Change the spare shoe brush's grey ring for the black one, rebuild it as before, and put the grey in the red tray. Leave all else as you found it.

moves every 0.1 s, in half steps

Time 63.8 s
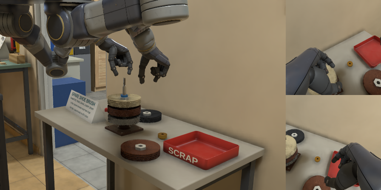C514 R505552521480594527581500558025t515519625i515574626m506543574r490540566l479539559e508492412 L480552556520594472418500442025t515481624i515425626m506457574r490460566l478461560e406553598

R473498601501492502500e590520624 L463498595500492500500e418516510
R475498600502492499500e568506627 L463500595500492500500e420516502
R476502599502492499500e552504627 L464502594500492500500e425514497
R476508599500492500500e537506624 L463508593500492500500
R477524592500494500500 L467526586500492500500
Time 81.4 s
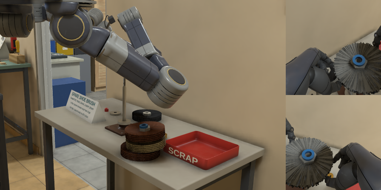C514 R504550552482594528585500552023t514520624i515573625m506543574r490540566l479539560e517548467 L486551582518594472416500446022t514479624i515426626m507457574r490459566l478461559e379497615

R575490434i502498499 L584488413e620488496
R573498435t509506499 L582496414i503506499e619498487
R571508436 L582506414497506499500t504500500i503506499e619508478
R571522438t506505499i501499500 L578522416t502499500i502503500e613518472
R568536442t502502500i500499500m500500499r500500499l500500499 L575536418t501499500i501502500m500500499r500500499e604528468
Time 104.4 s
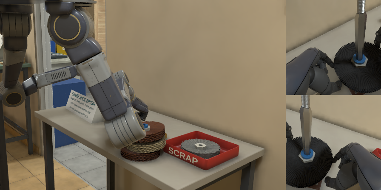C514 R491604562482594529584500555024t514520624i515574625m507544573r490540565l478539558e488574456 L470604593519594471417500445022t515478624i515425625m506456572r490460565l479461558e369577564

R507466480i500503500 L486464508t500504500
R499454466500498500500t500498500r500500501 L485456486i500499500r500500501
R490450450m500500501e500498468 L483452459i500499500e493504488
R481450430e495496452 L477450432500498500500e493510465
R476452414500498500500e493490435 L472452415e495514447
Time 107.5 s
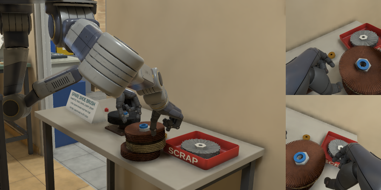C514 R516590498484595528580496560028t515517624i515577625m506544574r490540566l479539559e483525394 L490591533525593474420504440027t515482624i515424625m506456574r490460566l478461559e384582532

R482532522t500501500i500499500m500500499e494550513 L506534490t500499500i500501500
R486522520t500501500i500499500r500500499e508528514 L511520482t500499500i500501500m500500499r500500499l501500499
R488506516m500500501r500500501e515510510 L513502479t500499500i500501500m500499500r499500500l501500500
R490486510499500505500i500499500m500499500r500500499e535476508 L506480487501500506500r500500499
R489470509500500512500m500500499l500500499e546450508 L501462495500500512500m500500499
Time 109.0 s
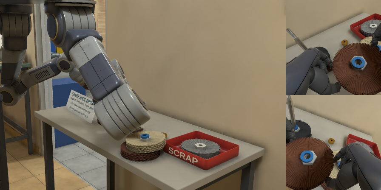C514 R486589517481594527581500559026t513519624i514576625m506544573r490540565l479539558e490549410 L465589545520594473420500440024t512481624i514425625m506456572r490460565l479461558e367576567

R470496513e524508525 L479496503
R483496507e510504510
hold
L499498491
hold
R491496505 L500496493
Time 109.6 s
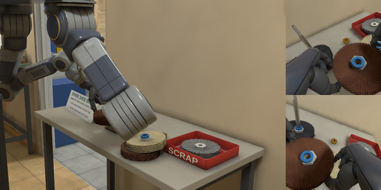C514 R483589518481594527581500559026t513519624i514576625m506544573r490540565l479539558e493550413 L463589546520594473420500440024t512481624i514425625m506456572r490460565l479461558e364574570

R492482509 L502480499
R493462516 L503462505499500498500
R497446523501496502500 L503448510
R496438525501494502500 L503436512499500498500
R495440524 L504438511499500498500
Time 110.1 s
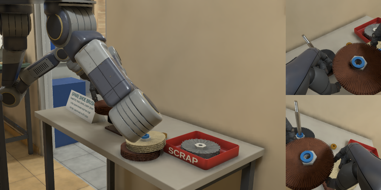C514 R484580522480594527580500559026t513519624i514576625m506544573r490540565l479539558e497554421 L463580549521594473421500439024t512481624i514425625m506456572r490460565l479461558e371579562

R494454517 L501454506500500500500e562528411
R492464514503496501500 L497472502499500503500e541510472
R492468514 L497474502e531498533
R493470516500496500500 L500470504499500498500e530488564
R493470516 L500470504e529484571
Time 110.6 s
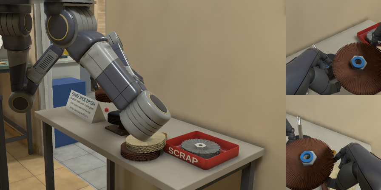C514 R485569525480594527580500560026t512519624i514576625m506544573r490540565l479539558e502557432 L464569552521594474422500438024t512481624i514425625m506456572r490460565l479461558e383581559

R495466515501496502500 L500466504e534478571
R497446523501494502500e545480562 L502446511500500500500e557462592
R500424532e566458591 L503424521500498500500e579444605
R502426547500492500500 L506424534499498498500e570442586
R502440559500490500500 L507440544499496498500e538448570
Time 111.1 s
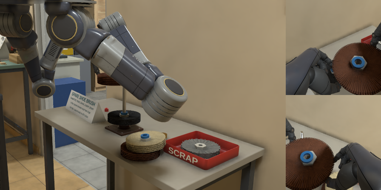C514 R486555531479594526578500562026t512519624i514576625m506544573r490540565l479539558e515550451 L464555558522594474423500436024t512481624i514425625m506456572r490460565l479461558e398570582

R503460574503490501500 L508464558499494498500e495456560
R506480587503488501500 L509482571500494500500e464462553
R508496594503488501500 L508498578500492500500e444468544
R509506596503488501500 L511508579499492498500e447484524
R508512586503488501500 L510514570499494498500e463500503
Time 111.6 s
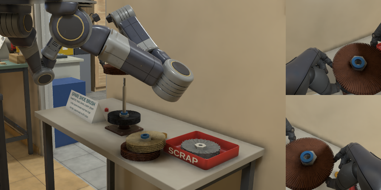C514 R490549553477594524573500568026t512519624i514576625m506544573r490540565l479539558e520542468 L467549577523594476428500430024t511481624i514425625m506456572r490460565l479461558e389561594

R506514570503490501500 L509514555500496500500e476506495
R502514547503492501500 L506516534502496499500e483508491
R497514527 L505516516
R494510513 L502510503
hold
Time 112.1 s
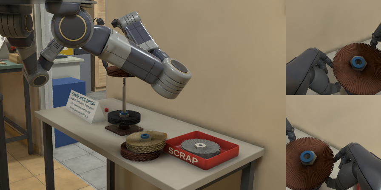C514 R493554566476594523570500572026t512519624i514576625m506544573r490540565l479539558e519542473 L468553590525594477432500427024t512481624i514425625m506456572r490460565l479461558e384563592

hold
hold
R490504499500502500500 L503508494500506500500
R489510497500504500500 L506514494500510500500
R489516497503502501500 L504520495
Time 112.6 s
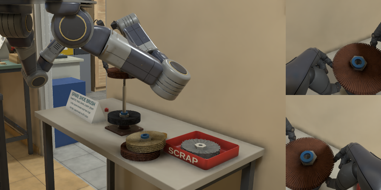C514 R493556566477594524572500570026t512519624i514576625m506544573r490540565l479539558e518543473 L469555590524594476430500429024t512481624i514425625m506456572r490460565l479461558e384563591

R490522499 L503524494
R492526502501498502500 L502528492
R495528503 L505530493
R494528501 L503532494
R491530501 L502532492
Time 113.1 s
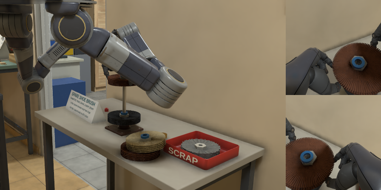C514 R493563566477594524572500569026t513519624i514576625m506544573r490540565l479539558e516548470 L469563591524594476429500430024t512481624i514425625m506456572r490460565l479461558e381568585

R489530502e492512491 L499532491
R488532500e492512491 L499534491
R489544502e487520485 L499546491
R492558502e480528481 L500560493
R491570501e475534477 L500572493
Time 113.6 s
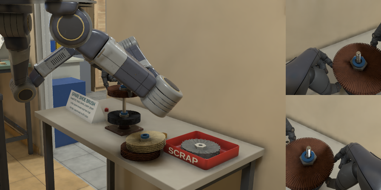C514 R493577566477594524572500569026t513519624i514576625m506544573r490540565l479539558e513554465 L469577591524594476429500430024t512481624i514425625m506456572r490460565l479461558e377575574

R491578501e473534477 L500580493
R492572502e475530480 L502574492
R492560502e478524485 L502562492
R491544501e485516490 L500544493
R491528501 L500528493
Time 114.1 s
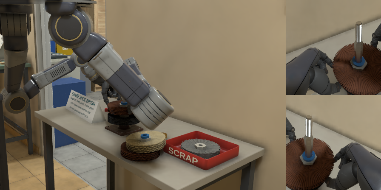C514 R493593566477594524572500569026t513519624i514576625m506544573r490540565l479539558e506561460 L469593591524594476429500430024t512481624i514425625m506456572r490460565l479461558e376581554

R492512502 L502514492
R492502502
hold
hold
R500498496 L493500500
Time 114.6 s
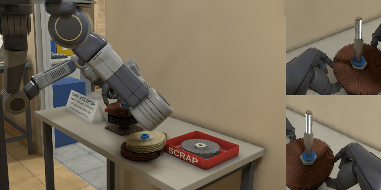C514 R493594566477594524572500569026t513519624i514576625m506544573r490540565l479539558e506562459 L469594591524594476429500430024t512481624i514425625m506456572r490460565l479461558e376582552

R506496487t502500500i501499500 L487498505t503499500i501501500
R510486485t501498500i501500500m500500501r500500501l500500501 L485486511t502501500i500499500m500500501r500500501l500500501
R509472483t500497500i500502500m500500502 L484472509t501503500i500497500m500500502e487492533
R501458474 L484460493e489492529
R491450461500502500500i500502500 L483454471500502500500t500502500r500500501
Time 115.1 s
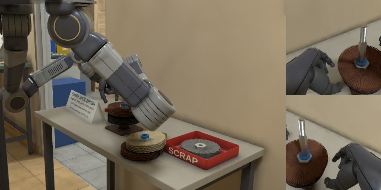C514 R494588560476594525572500570029t514517624i515577625m506543574r490540566l479539559e507560455 L465588591524594476428500430027t515482624i515423625m506457574r490460566l478461559e374581555

R481452439500504500500e500494463 L480452445500504500500
R473454421500504500500e493496448 L476454426500504500500
R471456413500504500500t501499500e487498441 L474456418500504500500
R471458410e483496438 L473458416500504500500
R478466409498504501500e479492427 L481466414500506500500e552498387
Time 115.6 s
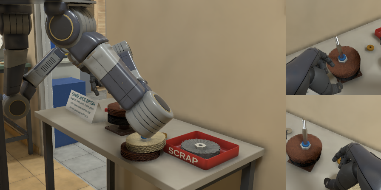C514 R488575539477594526574499567030t515516624i515578625m506544574r490540566l479539559e504559441 L459575571524594475426501432028t515483624i515423625m506456574r490460566l479461559e382583538

R487474406498504501500e471484413 L493476412498506501500e535486392
R506492406497504499500e454470388 L507494413499506503500e512478401
R523510408499504498500e437454370 L526510416501506502500e492478422
R539528420500504500500 L545528426500506500500e483484450
R553542435499504503500e441426398 L558542441500504500500e487490473
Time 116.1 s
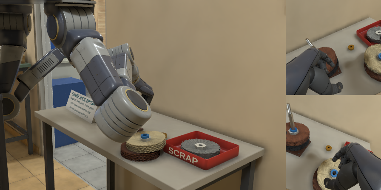C514 R494578515479594527577499563030t515516624i515578625m506544574r490540566l479539559e490550410 L467577549522594474423500437028t515483624i515423625m506456574r490460566l479461559e384578514

R563552445498504501500e478402422 L565552453500504500500
R566554450500504500500e494404450 L568556458500504500500
R566554455500504500500e492434466 L569556460499504498500
R563552457500504500500e491460480 L566552462499504498500
R550544462500504500500e496472489 L554542469
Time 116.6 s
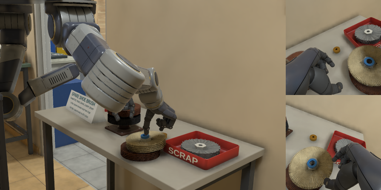C514 R512592502479594527579500561030t515516624i515578625m506544574r490540566l479539559e486530397 L485592537520594473420500440028t515483624i515423625m506456574r490460566l479461559e386577512

R535530473e500480493 L538530478
R517514486e501490497 L519516489499500498500
Re500498500
R497498502499502498500
R497498502e500502500
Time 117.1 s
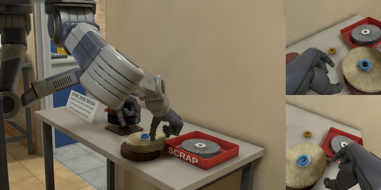C514 R516596499479594527580500560030t515516624i515578625m506544574r490540566l479539559e485528396 L489595535520594473420500440028t515483624i515423625m506456574r490460566l479461559e388576510

hold
hold
R498520501501500490500t500504500i500496500 L502530496501500490500t500496500i500504500
R499538503502500480500t500505500i500495500e459556501 L506556494502500480500t500498500i500501500r500500499
R492542509e474548508 L507552489i500501500m500500499
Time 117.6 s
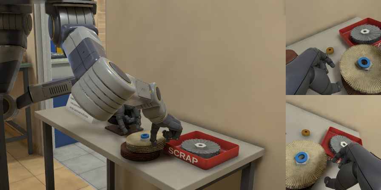C514 R516601500488595528580493559025t515519624i515574625m506544574r490540566l479539559e481534396 L491603534528592474420507440025t515481624i515425625m506456574r490460566l479461559e382578515

R486536515t500501500i500499500m500500499e494532510 L510538485501500495500t500499500i500501500m500499500r499500500
R485524518499500498500t500501500i500499500m500500499e504526514 L512522481m500500499r500500499
R486506520500500500500t499500500e509514511 L514502480498500501500t500498500i500503500m500500501r500500501
R489482513500500507500t500501500i500499500m500500501 L507476489498500508500t500499500i500501500m500501500r500499500
R486464512501498513500m499500500 L498458497498500513500
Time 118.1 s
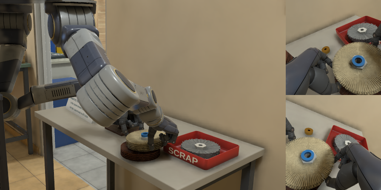C514 R514603503486595527581495559024t514521624i514574625m506543574r490540566l479539559e483537399 L493604531525593474420504440024t512481624i514426625m506457574r490460566l478461559e384577513

R473462518501498513500m500500499r500500499l500500499 L483454503499502510500i501501500m500500499r500500499l500500499
R454470524501498509500 L464464509497502506500t503498500r500500499
R430476535500498504500e504526514 L439474522498502504500
R410478545e516530523 L420478530e442508524
R407478547e522534531 L415480533e441492490
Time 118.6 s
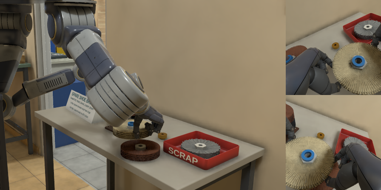C514 R502597509481595527581500559024t514521624i514575625m506543573r490540565l478539558e487538401 L481597537521594473420500440024t512480624i514426625m506457573r490459565l478461558e379578514

R412480544e529536539 L420484530
R428484535e524536537 L436488521
R446488526 L455490514
R468492516 L477494504
hold
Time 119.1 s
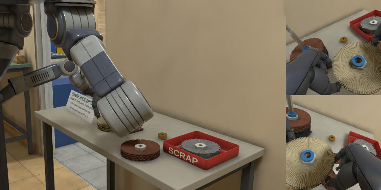C514 R487594516481594527581499559024t513521624i514575625m506543573r490540565l478539558e491547409 L466594544521594473420500440024t512480624i514425625m506457573r490459565l478461558e371573506

hold
hold
R492478514 L501480502
R493458525501496502500 L502458511499500498500
R495438535501494502500 L503438521499498498500
R496426541501494502500 L504426528497498499500
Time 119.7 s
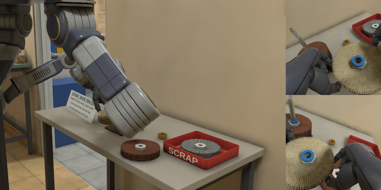C514 R488586520481594527580500560024t513521624i514575625m506543573r490540565l478539558e495549414 L467586547521594474421501438024t512480624i514425625m506457573r490459565l478461558e375577513

R493436536501494502500 L501438522e541536608
R491454528 L504452514499500498500e526524621
R491462521503496501500 L500464507499500498500e507512660
R489464520 L494472506498502501500e502494676
R490464522501494502500 L495470507498502501500e516482643
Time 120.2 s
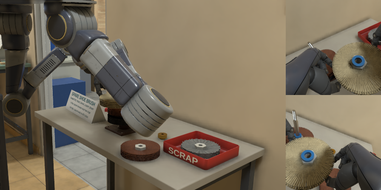C514 R488574526480594527579500561024t513521624i514575625m506543573r490540565l478539558e503553426 L467574553521594474423500437024t512480624i514425625m506457573r490459565l478461558e380582551

R493450527501494502500e542490557 L500452516497500499500e539470623
R497428539501494502500e560478583 L502428524497498499500
R499414547501492502500e567460600 L503410533499498498500e574436628
R499410554500492500500e563446602 L503408537500498500500e571428611
R497422559502492499500e550446596 L503422545500498500500e548430588
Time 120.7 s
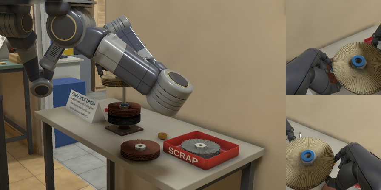C514 R490555536479594525577500564024t513521624i514575625m506543573r490540565l478539558e518544448 L467555563522594475425500434024t512480624i514425625m506457573r490459565l478461558e395569584

R495442567503490501500e535454584 L502442552499496498500e509440571
R497468578501488502500 L500470560499494498500e472454555
R501494590501488502500 L501496571500494500500e453480527
R501512590503488501500 L504514571500494500500e454504501
R499520579503490501500 L506522563499496498500e463514489
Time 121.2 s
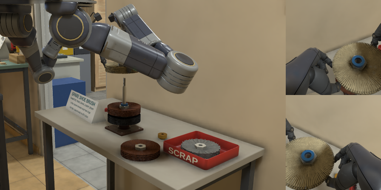C514 R492549557477594523572501569024t513521624i514575625m506543573r490540565l478539558e522537467 L468549582524594476430500429024t512480624i514425625m506457573r490459565l478461558e389560595

R498520561503492501500 L505522545499498498500
R495518540503492501500 L503520526500498500500
R492514518 L502514508
R491506508 L501506497
hold
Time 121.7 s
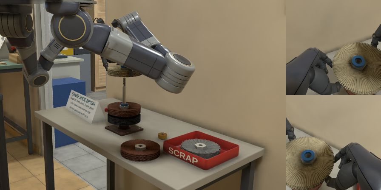C514 R493554566476594523570500572024t513521624i514575625m506543573r490540565l478539558e521538471 L468554590524594476432499427024t512480624i514425625m506457573r490459565l478461558e385563592

L502500492
hold
R488502500 L502506492
R486514496501502502500 L503516489499506498500
R486522496 L503526489
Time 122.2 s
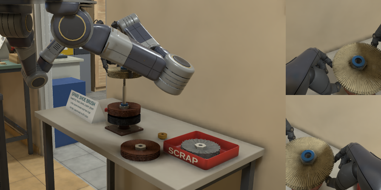C514 R493557566476594524571500570024t513521624i514575625m506543573r490540565l478539558e521539471 L468556590525594476431500428024t512480624i514425625m506457573r490459565l478461558e384564591

R487526498 L501528490500506500500
R489530502 L501532490
R489536502 L502538492
R491536501e493516488 L502540492
R491534501 L501536490
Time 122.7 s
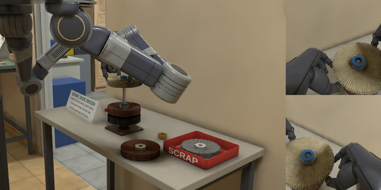C514 R493566566476594524571500570024t513521624i514575625m506543573r490540565l478539558e519544468 L468566590524594476430500429024t512480624i514425625m506457573r490459565l478461558e380570583

R489540502 L501540490
R489550502 L502552492e481524451
R490558503 L502560492e480526442
R490562503 L501564490e485528435
R489554502 L501556490e491524440
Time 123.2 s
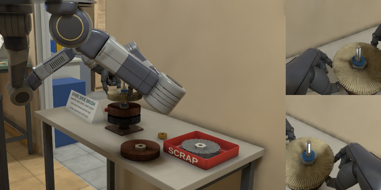C514 R493581566476594523571500570024t513521624i514575625m506543573r490540565l478539558e514551464 L468581590524594476430500429024t512480624i514425625m506457573r490459565l478461558e375577568

R489538502 L502540492e497516455
R489520502 L502522492e498508473
R489508502 Le499504491
hold
hold
hold
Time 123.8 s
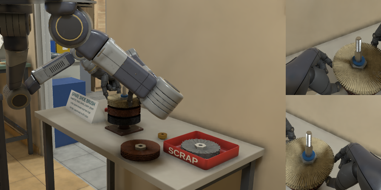C514 R493585566477594524571500570024t513521624i514575625m506543573r490540565l478539558e512554462 L468585590524594476430500429024t512480624i514425625m506457573r490459565l478461558e375579562

R499498494 L495500499t503499500m500500499
R506494487t501498500i501499500 L487496505t503501500i501500500m500499500
R509480483t501497500i501501500m500500501r500500501l501500501 L484480509t502503500i501499500m500500501r500500501l501500501
R511460482t500496500m500500502e515480489 L486460508502500499500i500497500m500500502
R510436473500502500500i500502500e522468490 L495436491
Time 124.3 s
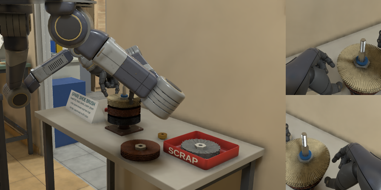C514 R495581563476594524570500571027t515518624i515576625m506543574r490540565l479539559e514552459 L466581592524594476429500429026t515482624i515424625m506456574r490460565l479461559e374578565

R510414462500504500500t500499500e524464486 L506416471500504500500
R510406453500504500500e524462482 L514408460500506500500
R512408445500504500500e522460478 L517408453500506500500
R512412437500506500500e518462471 L519412445500506500500
R513418430500508500500e513464462 L521418437500508500500
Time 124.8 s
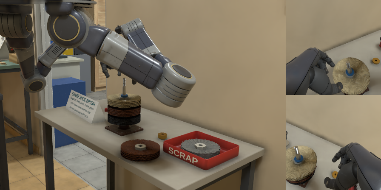C514 R498557550477594526574500567028t515517624i515577625m506543575r490540566l479539559e520542453 L470557581523594475427500432027t515483624i515423625m506456574r490459566l479461559e385566589

R518432418500508500500e503470445 L525430428500510500500
R519446408500508500500 L529446421498510501500
R521464400498510501500 L531466413498510501500e578446527
R522480395498510501500 L533480409499510498500e564434530
R522494395500510500500 L532494408499510498500e561440518
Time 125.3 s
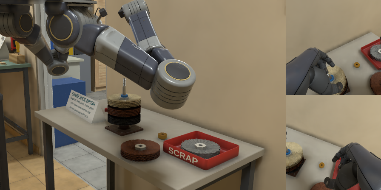C514 R504544525480594527580500561028t515517624i515577625m506543575r490540566l479539559e515540432 L478544559521594473421500439028t515483624i515423625m506456574r490459566l479461559e407549600

R521508396500510500500 L532508408500510500500e566468494
R519528401498510501500 L531528413500512500500e555496475
R518550411498510501500 L528550424500510500500e533518469
R512574433 L521572444499506498500e503538473
R506584458499504498500 L511586463499504498500e478546478
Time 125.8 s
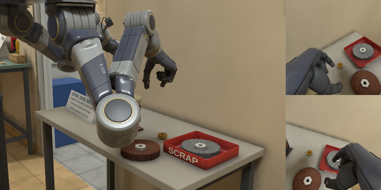C514 R510553501482594529584500554028t515517624i515577625m506543575r490540566l479539559e482557412 L486552539518594472416500446028t515483624i515423625m506456574r490459566l479461559e419548595

R501564481e396568528 L502566483
R500538496e439560554 L498538497
R503524498499500498500e450572593 L498526501
R501524497e441580638 L498526501e479526487
R497526499e440564648 L497524499e478528485
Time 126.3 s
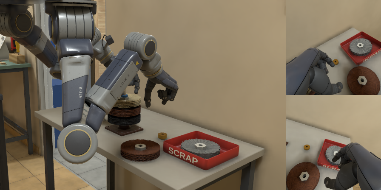C514 R511566497483594530585499553028t515517624i515577625m506543575r490540566l479539559e460577433 L487567535518594471415500447028t515483624i515423625m506456574r490459566l479461559e413556592

R495526499498500501500e444540636 L497524499e482518492
R495526499 L497524499
R496526500 L497526499
R499536498e447496620 L498536501
R497552499e437482624 L499552498
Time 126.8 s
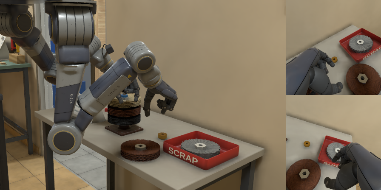C514 R511574497482594529585499553028t515517624i515577625m506543575r490540566l479539559e445582468 L487574535518594471415500447028t515483624i515423625m506456574r490459566l479461559e408560590

R496564500e437474594 L497562499
R496574500e440474556 L497572499
R497588499e442476531 L499588498
R499592498e451478523 L499592498
R498578497e468482521 L499576498
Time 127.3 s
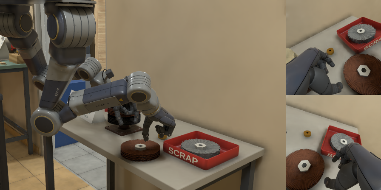C514 R510597498482594529585500553028t515517624i515577625m506543575r490540566l479539559e429575484 L487597535518594471415500447028t515483624i515423625m506456574r490459566l479461559e397567586

R499550498e484488516 L499550498
R500520500 L497522499
R499504498 L498504501500500500500
hold
hold
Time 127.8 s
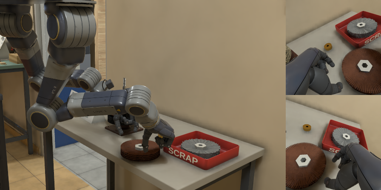C514 R510604497482594529585500553028t515517624i515577625m506543575r490540566l479539559e427574486 L487604535518594471415500447028t515483624i515423625m506456574r490459566l479461559e394568585

hold
R500498500
R502498499 L499498498
R501498497
hold
hold
